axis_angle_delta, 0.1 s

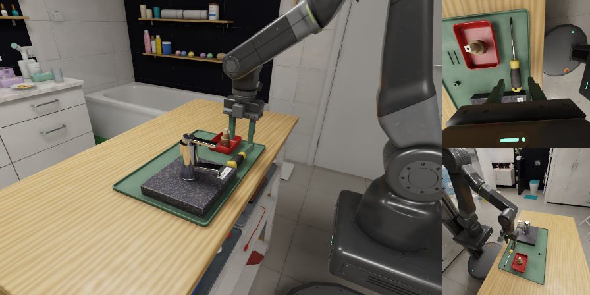R 483 -74 97, 0 1 -100, -100 1 0, 50. Base. Camera 240 570 419, 38 -80 -47, -89 -45 3

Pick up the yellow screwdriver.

position: -0.1 -0.2 -0.5; rotation: -0.67 -0.46 0.59 0.2
base: 0.0 0.0 0.0
